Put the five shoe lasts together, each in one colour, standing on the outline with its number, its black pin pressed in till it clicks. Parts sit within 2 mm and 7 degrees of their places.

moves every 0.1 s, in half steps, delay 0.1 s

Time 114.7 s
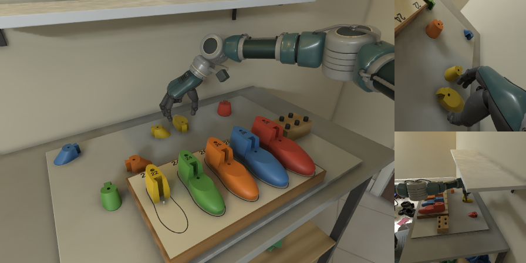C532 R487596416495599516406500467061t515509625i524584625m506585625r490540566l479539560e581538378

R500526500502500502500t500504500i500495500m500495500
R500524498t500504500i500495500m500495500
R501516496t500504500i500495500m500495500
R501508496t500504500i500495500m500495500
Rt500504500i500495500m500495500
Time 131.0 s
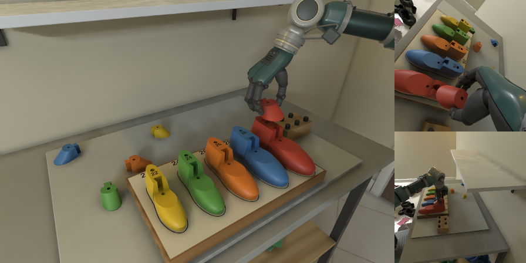C532 R547575384517598507409518463040t515517624i524573625m506572625r490543556l478542551e633535366

R524510419501474490500e518506490
R516516448501484494500
R508512475501492496500
R501504490
hold
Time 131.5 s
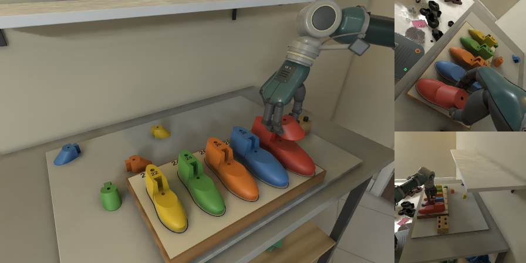C532 R552577369522597513418525448040t515517624i524573625m506572625r490543556l478542550e638536363

R499498496498500500500
hold
R500498498
hold
R500498500498498500500
R500500500
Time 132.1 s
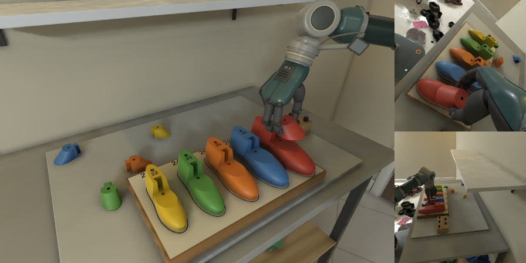C532 R552577369522597512418525448040t515517624i524573625m506572625r490543556l478542550e637536363

R500506500
R500510498
R498508498
R498504498500498502500
R496502497
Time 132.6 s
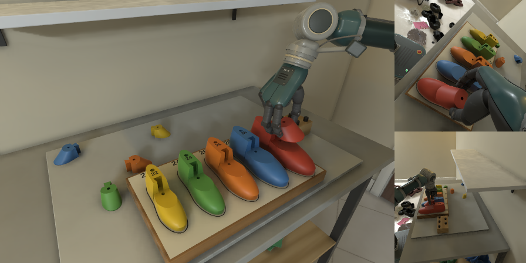C532 R552579370522597511419524447040t515517624i524573625m506572625r490543556l478542550e637537364

R496500497497500504500
R498500498495500509500
R500500498492500513500
R502500500492500513500
R500500500495500509500
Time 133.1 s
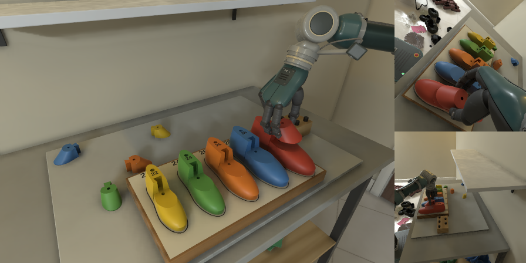C532 R551580370516598507418517446040t515517624i524573625m506571625r490543556l478542550e639538363

R502502500495500509500
R502504500495500509500
R504504501495500509500
R504504499495500507500
Ri498488498m501488497
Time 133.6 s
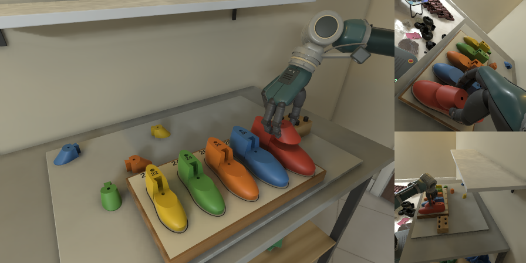C532 R551581370507600502417507445040t515517624i524573625m506571625r490543556l478542550e643541360

R500500498
hold
R500498498
R500500498500500502500
R502506498497502506500
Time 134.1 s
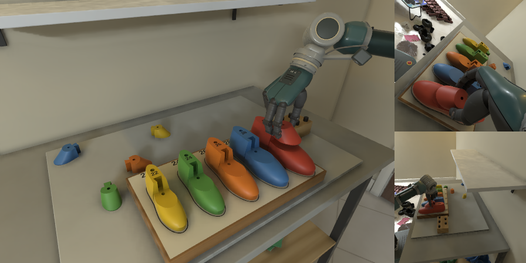C532 R552581370505600500417504445040t515517624i524573625m507572626r490543556l478542550e643541360

R504512501493502509500
R502516498
R500518498
R501516496
R501510496
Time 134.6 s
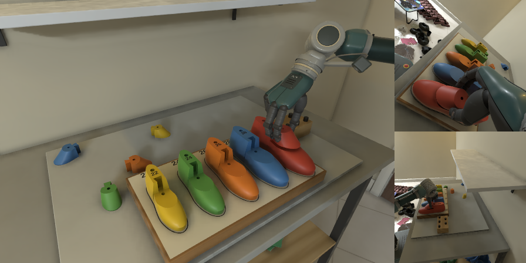C532 R552585371500600497416498446040t515517624i524573625m507572626r490543556l478542550e645543358

hold
hold
Rt501518497i499491498m500491497
Rt500506499i500497499m500497499
Rt500499500i500501500m500501500
R500498498t500499500i500501500m500501500
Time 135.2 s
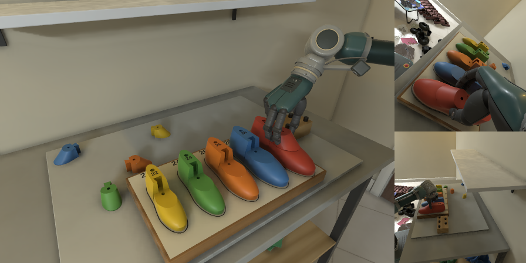C532 R552586370500600497416499446042t515516624i524573625m507572626r490543556l478542550e645543358

R500496498t500499500i500502500m500502500
R498492498t500498500i500502500m500502500
R492474497500502500500t500495500i500506500m500507500r500499501l500499501
R482458497498504500500t500491500i500511500m500512500r500499502l501497503
R458458500498510502500t500493500i500510500m500511500r500498506l500499504
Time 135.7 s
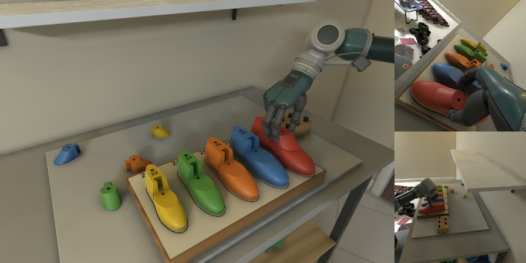C532 R551582371500600497415498447052t515511624i524579625m507578626r490543556l478541551e645543359

R431468500498518502500t500497500r500499504l500499503
R407484503496524501500r500497504l501499505e445470534
R388498504495530503500r500498504l501499504e434470537
R380504505495532505500m499500500l501500504e426470536
R378504505495532505500
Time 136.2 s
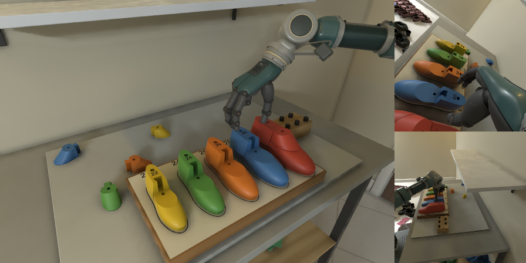C532 R528577372497600493406495465066t515506624i524587625m507587626r490539564l479539558e632536367

R378506505497532506500r500501501l500500501
R378510505497532508500r500501501
R380512505497534508500r500501501e406478519
R380514505497534508500e403472512
R378514503499532508500e398472506
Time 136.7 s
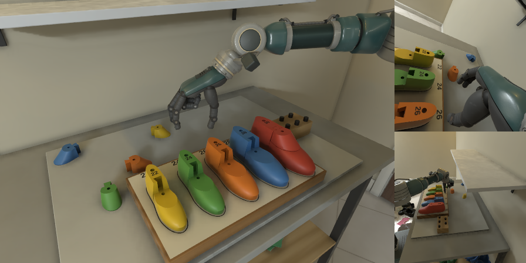C532 R495580374490599490401490494066t515506624i524587625m506587626r490540566l479539559e608529375

R378516503499532508500e395476499
R380516505499534508500e390480492
R380516505499534508500e385476481
R380516505501532508500
R380516505501532508500
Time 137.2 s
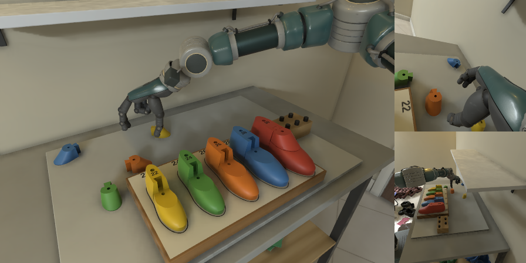C532 R462584376482598492404484524066t515506624i524587625m506587626r490540566l479539559e578522374

R380518505501534508500
R380516503501534510500
R380516503503532510500e387550453
R382518505503532508500e390576448
R396520505501530506500
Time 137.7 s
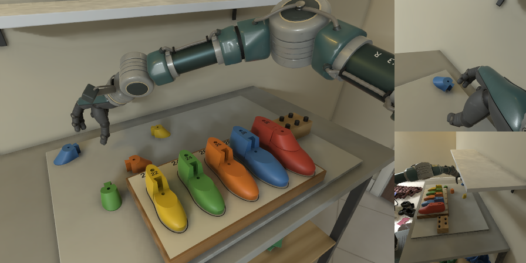C532 R429589378473596498416478550066t515506624i524587625m506587626r490540566l479539559e546525363

R413518502501526506500
R441518502503518505500e438560442
R469520502502512502500e461556464
R492514503
R500504500
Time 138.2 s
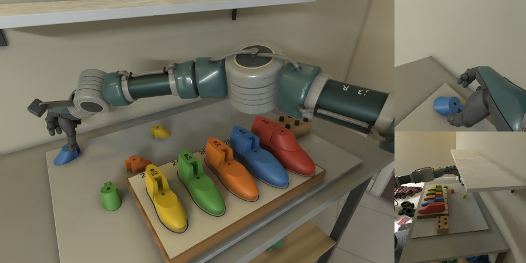C532 R411594379470595503427475564066t515506624i524587625m506587626r490540566l479539559e526541349

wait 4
R502500498
hold
hold
hold
R505516497502502500500t500505500i500495500m500495500
R507530495
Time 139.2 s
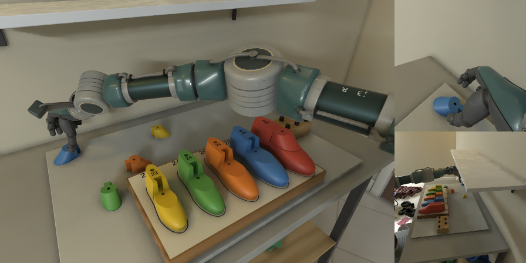C532 R411594379470595503427475564066t515506624i524587625m506587626r490540566l479539559e526543349

R505536497t500505500i500495500m500495499
R502530498t500504500i500495500m500495499
R503522496t500504500i500495500m500495500
R503512496500502500500t500504500i500495500m500495500
R502504498t500504500i500495500m500495500
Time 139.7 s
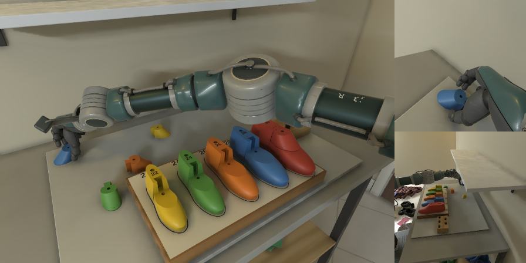C532 R412602379470595504428474564050t515513624i524578625m506579625r490540566l479539559e526547349

Rt500504500i500495500m500495500
Rt500504500i500495500m500495500
Rt500504500i500495500m500495500
Rt500501500i500499500m501500500
Rt501509499i499497499m500497499r500500499l500500499
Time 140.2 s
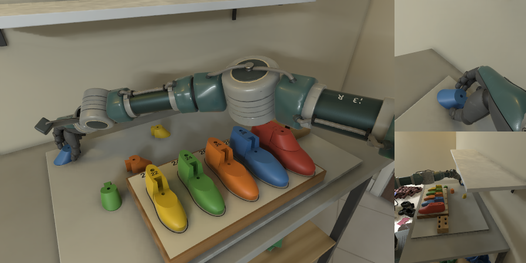C532 R412603379470595504428475565040t515517625i524571626m506572626r490540566l479539559e525547348

R503500496t501518496i499493498m500493497r500500497l500500497
Rt502524494i499489497m499489496l501500497
R505496497r500500497
R515486496500496500500t501523495i498488498m500488497r500500497l501501498
R529472494500490500500l501501498
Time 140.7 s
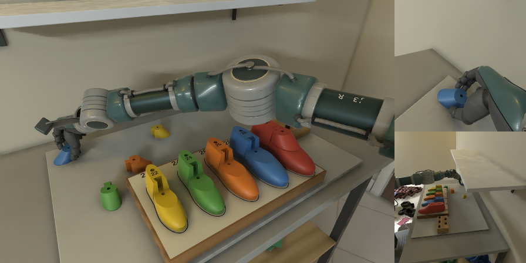C532 R412603379470595504428475565037t515520624i524571625m506572625r490540562l479539556e526547349

R558462492498482498500r500500497l500500498e565480566
R585462488497476495500l500500498e590478580
R605462487497468495500r500501497l500500498e612468579
R616464482495464495500e615470569
R622462481495462493500l500501498e619476558
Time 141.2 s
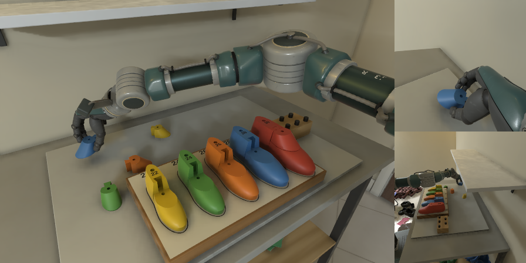C532 R432593376472596496415477548037t515519624i524571626m506572625r491541558l479540553e546539366

R622462479495460491500r499501499e617484545
R622464479495460491500e612494534
R620466481495462491500e609506526
R620466481497460492500r500501499l500501500e607508517
R622466479497460492500
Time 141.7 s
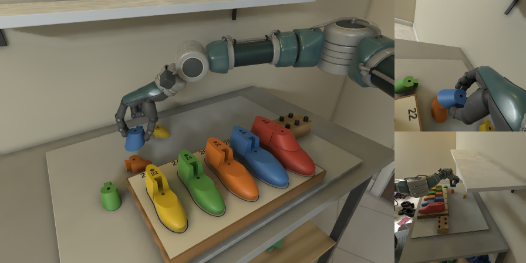C532 R466584371482597485403484517037t515519624i524571626m506572625r490542557l479541551e578535377

R623470477497460492500
R623474477497460492500
R622480479499460492500
R624484480499460492500e583508488
R626490478499460492500
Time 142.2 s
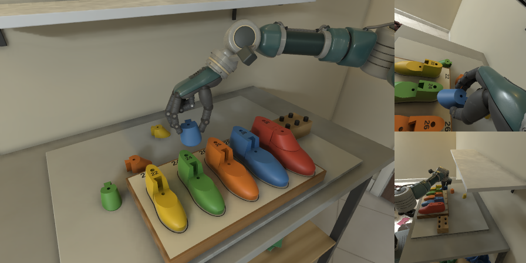C532 R499577366494598481402491482037t515519624i524571626m506572625r490542556l478542551e604538377

R624492478501460492500
R616496478501462492500
R606498479501464492500
R579504483501472494500
R550510489501482496500
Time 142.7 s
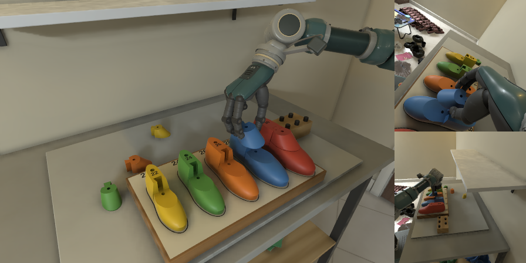C532 R530576361506598483413497451037t515519624i524571626m506572625r490542556l478542551e625541371

R525508494
R508502497
hold
hold
hold
hold
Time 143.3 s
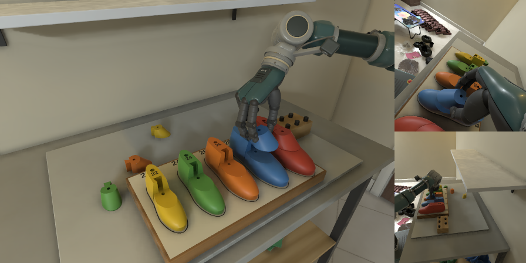C532 R535577360509598483416498446037t515519624i524571626m506572625r490542556l478542551e629542369

R498500498
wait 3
R498498498498498498500
R498500498497496495500
R498506498499496496500
R500510498
R500508498
